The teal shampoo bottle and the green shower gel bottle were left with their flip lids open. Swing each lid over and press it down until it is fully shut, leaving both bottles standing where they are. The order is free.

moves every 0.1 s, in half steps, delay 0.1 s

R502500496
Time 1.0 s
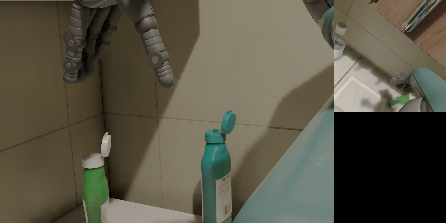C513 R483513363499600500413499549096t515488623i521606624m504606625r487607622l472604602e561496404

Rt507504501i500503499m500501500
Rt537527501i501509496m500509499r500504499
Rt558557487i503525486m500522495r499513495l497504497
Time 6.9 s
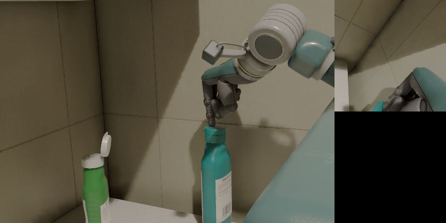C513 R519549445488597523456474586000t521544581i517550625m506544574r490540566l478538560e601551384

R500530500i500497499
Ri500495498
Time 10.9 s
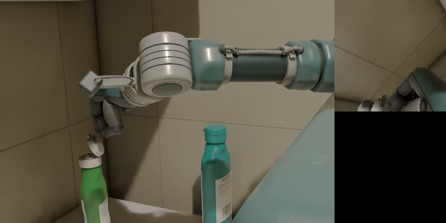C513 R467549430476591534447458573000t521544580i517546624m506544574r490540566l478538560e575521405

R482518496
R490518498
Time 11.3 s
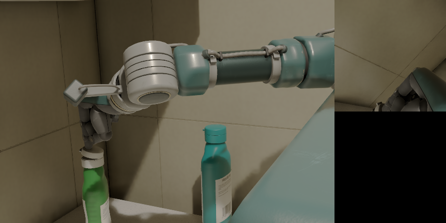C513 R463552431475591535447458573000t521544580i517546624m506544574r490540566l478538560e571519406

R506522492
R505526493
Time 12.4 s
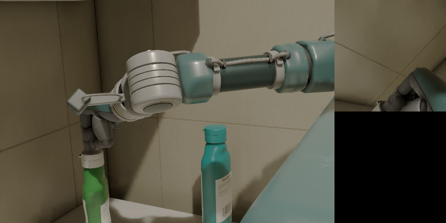C513 R463554430474590535447457573000t521544580i517550625m506544574r490540566l478538560e572520406

R514444489i500499499
R533440479i500502501
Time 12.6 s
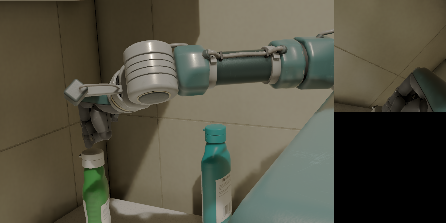C513 R463550431475591534447458573000t521544580i518546624m506544574r490540566l478538560e572519406

R550446471
R565462467
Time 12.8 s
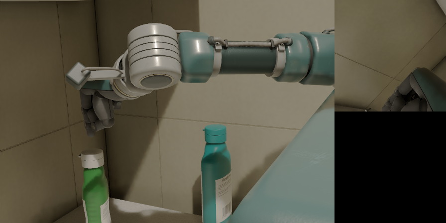C513 R465545429475591534447458573000t521544580i518546624m506544574r490540566l478538560e574519406

R571478463
R573488462
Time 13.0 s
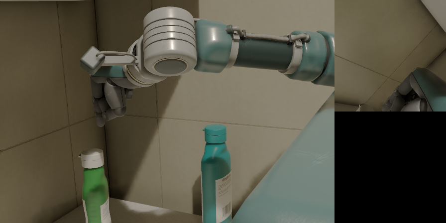C513 R471540426475590535447457573000t521544580i518548625m506544574r490540566l478538560e578522404

R568494464
R557498470e544550473
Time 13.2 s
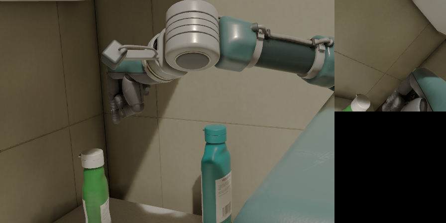C513 R480539422475590535447457573000t521544580i518548625m506544574r490540566l478538560e586529400

R538498477
R518500488
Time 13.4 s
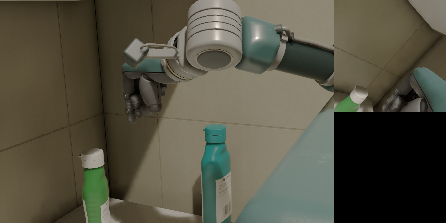C513 R485539420475590535447457573000t521544580i518548625m506544574r490540566l478538560e588531399

hold
R499500497
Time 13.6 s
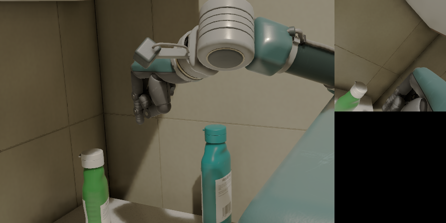C513 R487539418475591534447458573000t521544580i518548625m506544574r490540566l478538560e590533398

hold
Ri499501500
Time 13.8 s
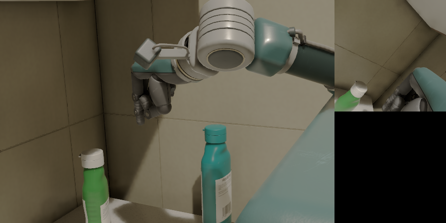C513 R487539419475591534447458573000t521544580i518548625m506544574r490540566l478538560e590533398

Rt499500508i499509502m500500504
Rt498492529i499528505m499501520r500499513l501499505
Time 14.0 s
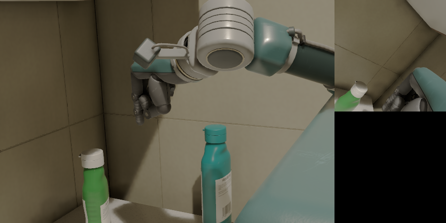C513 R487539418475591534447458573000t521544580i517548624m506544574r490540566l478538560e590533398

Rt496468542i500545502m498528544r499507537l500501526
Rt495449533i503543498m498554544r497544553l497525545
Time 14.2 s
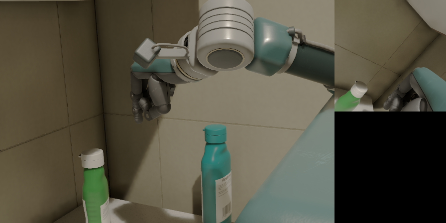C513 R487539419475591534447458573000t520544592i516559627m506543582r490539570l478538561e590533398

Rt497455514i502526497m499552527r498561540l492559537
Rt498473499i504515496m500532506r499551516l494561514
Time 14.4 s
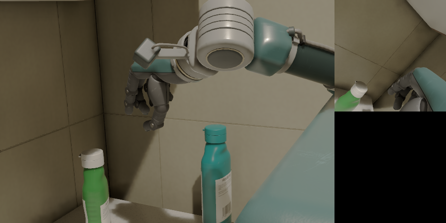C513 R487539419475591534447458573050t517515624i517591628m504569619r489550607l477541589e590533398

Rt499489497m500516499r500523500l498539496
Rm500509499r500512498l501515494
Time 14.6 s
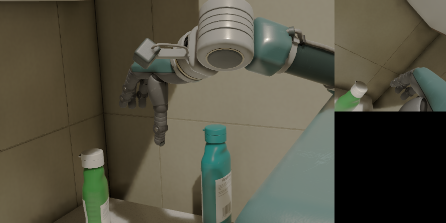C513 R487539419475591534447458573092t516492624i519601626m504597626r488594624l472589608e590533398

Rt500498500l501505497
hold
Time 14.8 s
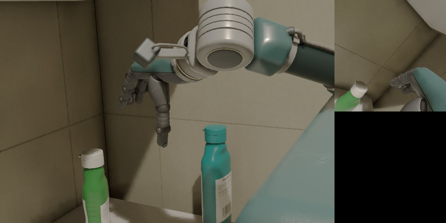C513 R487539419475591534447458573096t515488623i521602625m504605625r488602623l472603603e590533398

hold
hold
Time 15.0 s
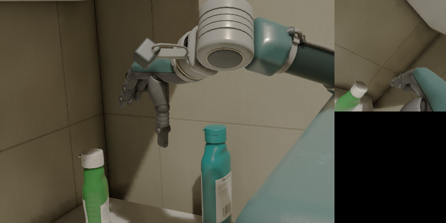C513 R487539419475591534447458573096t515487623i521602625m504606625r488606622l473602604e590533398

hold
hold
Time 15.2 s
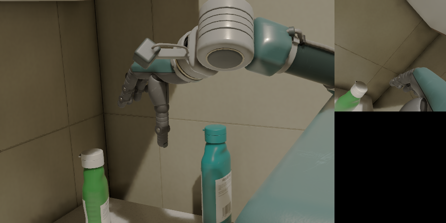C513 R487539419475591534447458573096t515488623i521602625m504606625r488606622l473601604e590533398

hold
hold
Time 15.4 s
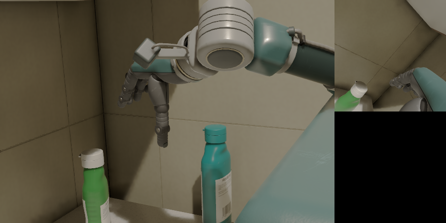C513 R487539419475591534447458573096t515488623i521602625m504606625r488606622l473601604e590533398

hold
hold
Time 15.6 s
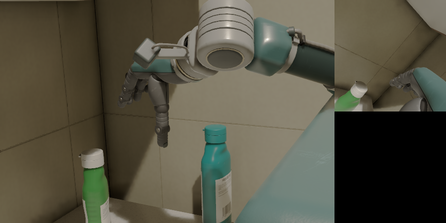C513 R487539419475591534447458573096t515488623i521602625m504606625r488606622l473601604e590533398

hold
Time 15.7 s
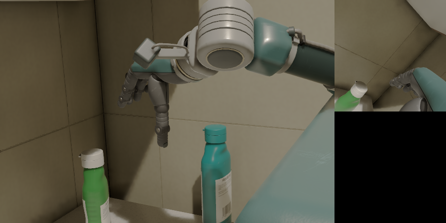C513 R487539419475591534447458573096t515488623i521602625m504606625r488606622l473601604e590533398

hold
hold
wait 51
done
